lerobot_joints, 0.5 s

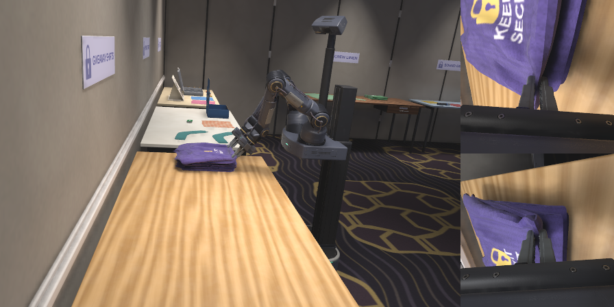R joints -55 76 -45 116 -6 -25 135, 506 -76 84, 64 0 -77, -77 -3 -64, 6. L joints 2 55 6 121 -149 43 52, 502 141 86, 64 0 -77, -77 -2 -64, 7. Torso joints 591. Base. Camera 796 2220 718, -12 -95 -28, -99 11 8
{"right_j1.pos": -54.6, "right_j2.pos": 75.9, "right_j3.pos": -45.1, "right_j4.pos": 116.5, "right_j5.pos": -5.6, "right_j6.pos": -25.1, "right_j7.pos": 134.8, "right_grip.pos": 6, "left_j1.pos": 1.6, "left_j2.pos": 55.4, "left_j3.pos": 6.3, "left_j4.pos": 121.1, "left_j5.pos": -149.4, "left_j6.pos": 42.9, "left_j7.pos": 52.4, "left_grip.pos": 7, "t1.pos": 591.4, "forward.pos": 0.0, "left.pos": 0.0, "turn_left.pos": 0.0}

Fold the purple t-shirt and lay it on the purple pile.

{"right_j1.pos": -54.3, "right_j2.pos": 75.6, "right_j3.pos": -45.0, "right_j4.pos": 116.2, "right_j5.pos": -6.0, "right_j6.pos": -24.7, "right_j7.pos": 134.7, "right_grip.pos": 4, "left_j1.pos": 1.5, "left_j2.pos": 55.5, "left_j3.pos": 6.3, "left_j4.pos": 120.7, "left_j5.pos": -149.1, "left_j6.pos": 42.5, "left_j7.pos": 52.1, "left_grip.pos": 6, "t1.pos": 591.4, "forward.pos": 0.0, "left.pos": -0.1, "turn_left.pos": 0.0}
